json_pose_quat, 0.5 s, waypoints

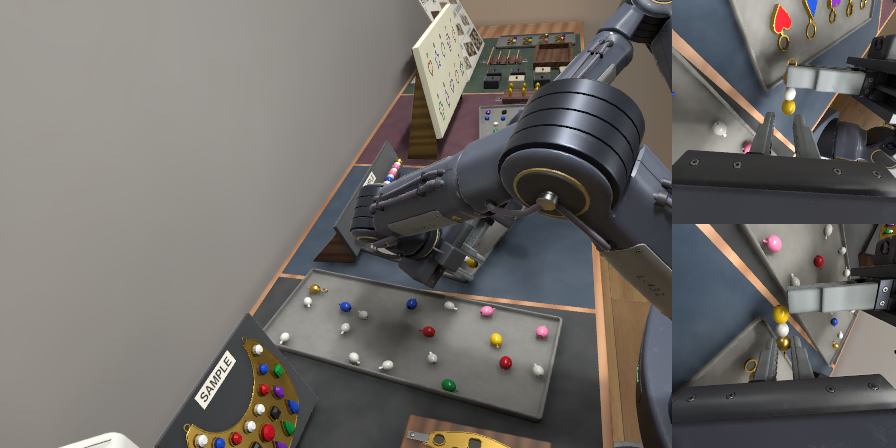R 469 12 893, 36 61 -71, 36 61 71, 15. L 433 57 900, -35 -60 -72, -36 -62 70, 22. Base. Camera 205 719 1440, 49 -69 -53, -85 -50 -14
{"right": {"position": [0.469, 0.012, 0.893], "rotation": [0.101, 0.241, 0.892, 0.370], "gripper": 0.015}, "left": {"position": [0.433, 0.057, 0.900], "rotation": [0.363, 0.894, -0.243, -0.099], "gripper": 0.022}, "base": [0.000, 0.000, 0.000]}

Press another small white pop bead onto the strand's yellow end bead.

{"right": {"gripper": 0.000}, "left": {"position": [0.529, 0.145, 0.893], "rotation": [0.096, 0.973, -0.205, -0.056]}}
